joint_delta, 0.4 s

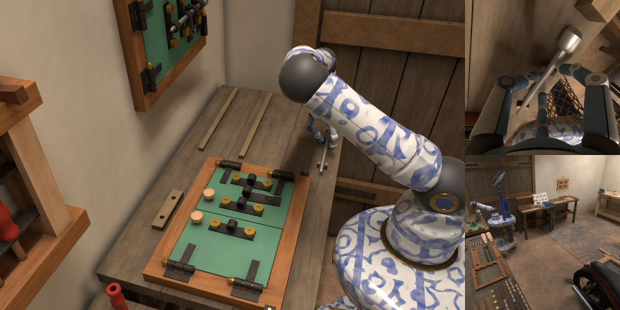R joints 2 59 -73 106 52 67 87, 301 -350 830, -17 0 -98, -98 0 17, 46, tips 0 -14 147, 34 20 147, -34 19 147. Torso joints 464. Base. Camera 273 645 1557, 24 -73 -64, -95 -30 -1

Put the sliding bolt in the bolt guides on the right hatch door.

R503509514499511489502499t500500500i500500500m500500500 B500500500
